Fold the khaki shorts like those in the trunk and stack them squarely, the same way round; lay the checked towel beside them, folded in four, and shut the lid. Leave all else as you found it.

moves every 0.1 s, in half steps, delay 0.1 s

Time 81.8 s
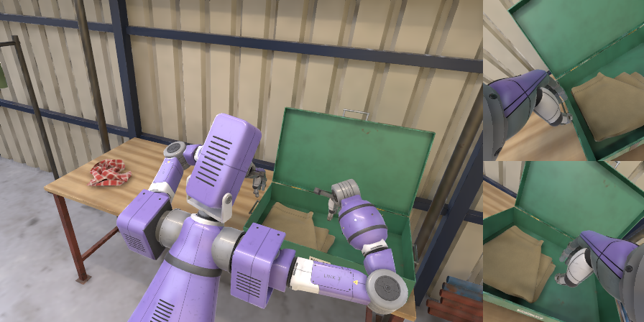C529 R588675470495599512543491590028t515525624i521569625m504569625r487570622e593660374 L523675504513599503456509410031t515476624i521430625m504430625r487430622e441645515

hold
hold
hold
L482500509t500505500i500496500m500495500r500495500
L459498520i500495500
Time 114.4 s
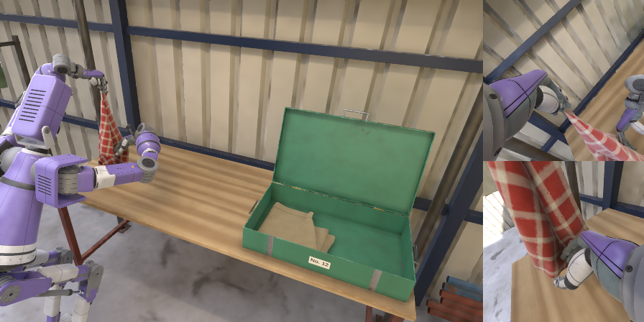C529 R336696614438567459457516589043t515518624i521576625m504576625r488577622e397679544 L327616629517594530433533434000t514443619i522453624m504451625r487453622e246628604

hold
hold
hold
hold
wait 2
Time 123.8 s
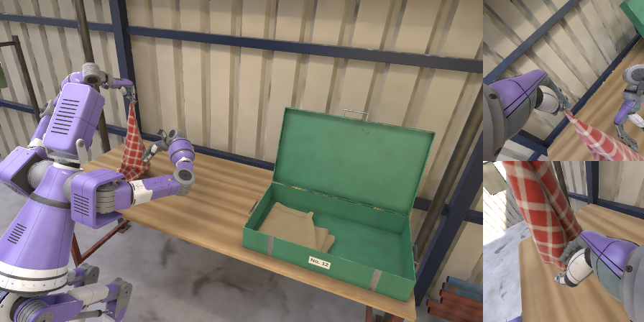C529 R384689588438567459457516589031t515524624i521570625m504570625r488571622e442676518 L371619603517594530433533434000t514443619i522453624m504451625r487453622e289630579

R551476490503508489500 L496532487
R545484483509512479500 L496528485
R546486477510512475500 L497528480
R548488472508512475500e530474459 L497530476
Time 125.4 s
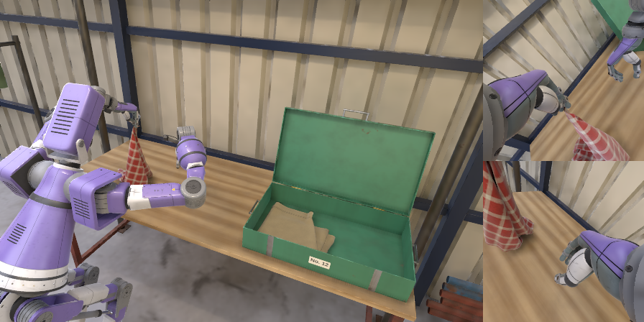C529 R431683565481598492497507600031t515524624i521570625m504570625r488571622e460664479 L378643583513597521426524437000t514443619i522453624m504451625r487453622e292637582

R537518454507510481500 L554510469491510507500
R533520456506510484500 L552510471491510507500
R524516466505508486500 L543508476493508506500
R515510477504504491500 L531504483495504504500
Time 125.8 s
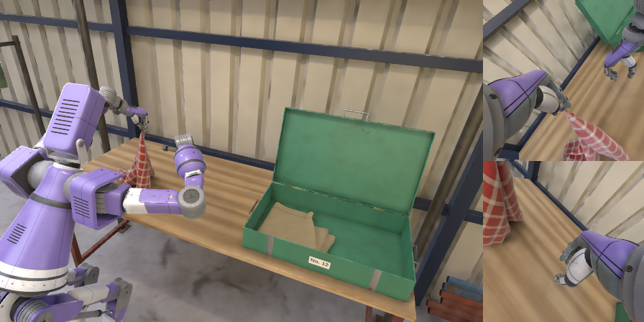C529 R440687554497600499507501600031t515524624i521570625m504570625r488571622e460664462 L391645575508599513420514442000t514443619i522453625m504451625r487453622e306635581

R508504490 L514502492
R503502497499500498500
hold
hold
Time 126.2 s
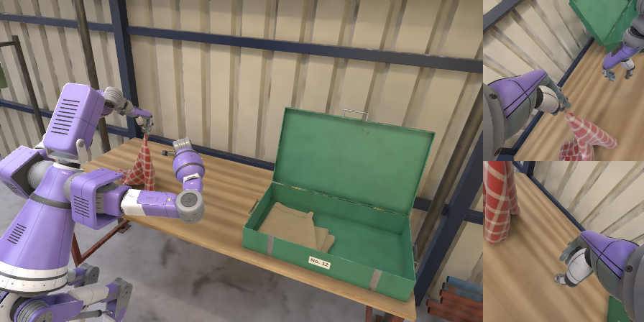C529 R442688552500600500508500600031t515524624i521570625m504570625r488571622e460664460 L394646573507599512419512443000t514443619i522453625m504451625r487453622e308635580

hold
hold
hold
hold
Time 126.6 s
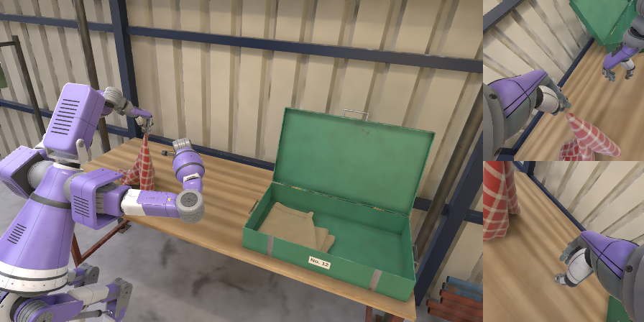C529 R442688552500600500508500600031t515524624i521570625m504570625r488571622e460664460 L394646574507599512419513443000t514443619i522453625m504451625r487453622e308635580

hold
hold
hold
hold
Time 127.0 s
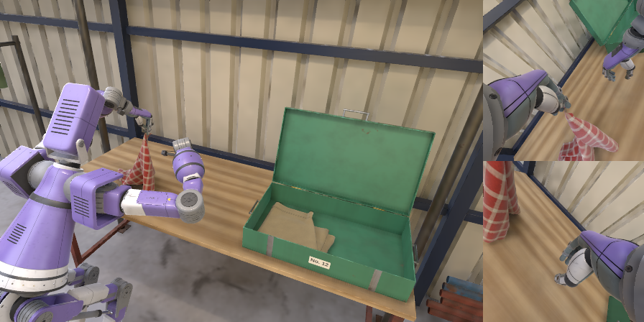C529 R442688552500600500508500600031t515524624i521570625m504570625r488571622e460664460 L394646574507599512419513443000t514443619i522453625m504451625r487453622e308635580

hold
hold
hold
hold
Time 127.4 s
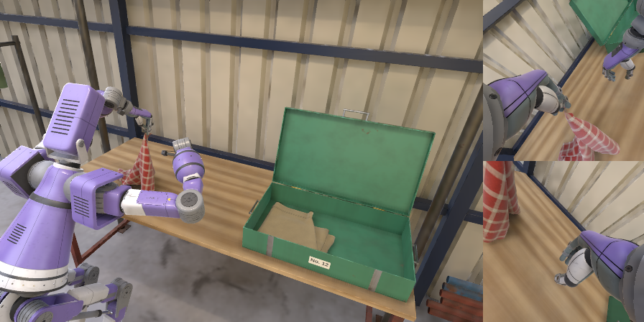C529 R442688552500600500508500600031t515524624i521570625m504570625r488571622e460664460 L394646574507599512419513443000t514443619i522453625m504451625r487453622e308635580

hold
hold
hold
hold
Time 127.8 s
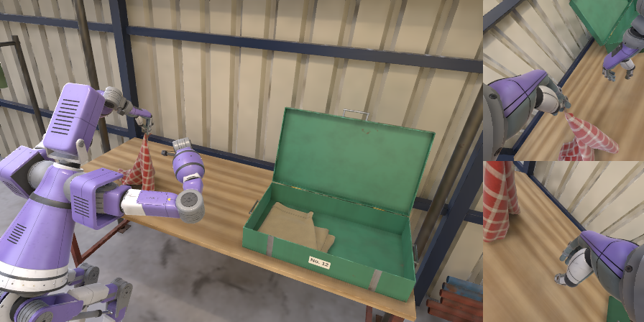C529 R442688552500600500508500600031t515524624i521570625m504570625r488571622e460664460 L394646574507599512419513443000t514443619i522453625m504451625r487453622e308635580

hold
hold
hold
hold
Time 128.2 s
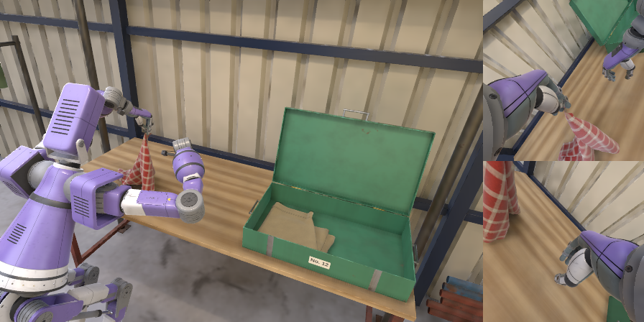C529 R442688552500600500508500600031t515524624i521570625m504570625r488571622e460664460 L394646574507599512419513443000t514443619i522453625m504451625r487453622e308635580

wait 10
L504508505
L510516512e497506503
R500500500 L515526519
L517528524
L520532528
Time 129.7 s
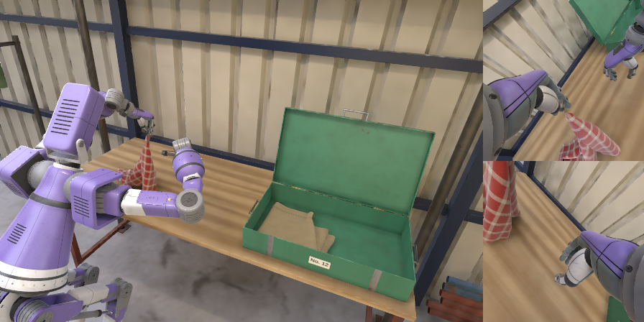C529 R442688552500600500508500600031t515524624i521570625m504570625r488571622e460664460 L396650576507599512419512442000t514443619i522453625m504451625r487453622e309638581

L520530528
L520530526504502499500
L520532526507502496500
L520530526507502496500
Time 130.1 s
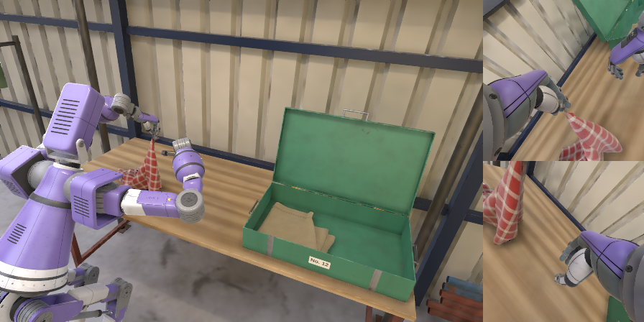C529 R442688552500600500508500600031t515524624i521570625m504570625r488571622e460664460 L400656582507599512419513443000t514443619i522453624m504451625r487453622e310641582

L518530528507502496500
L520528528507502496500
L520528528507502496500
L520530528507502496500
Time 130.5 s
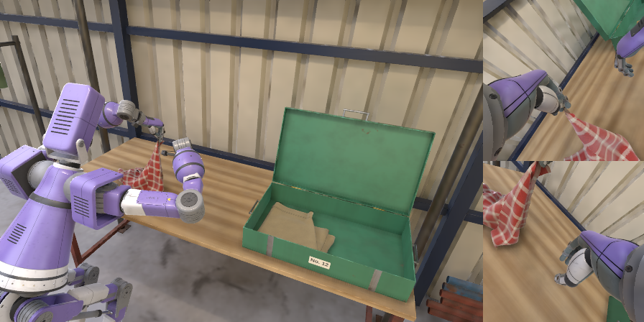C529 R442688552500600500508500600031t515524624i521570625m504570625r488571622e460664460 L404662588510598518418518445000t514443619i522453624m504451625r487453622e310646583

L520528528507502496500
L521528530508502498500e502512501
L520528528508502498500
L520526528505502496500
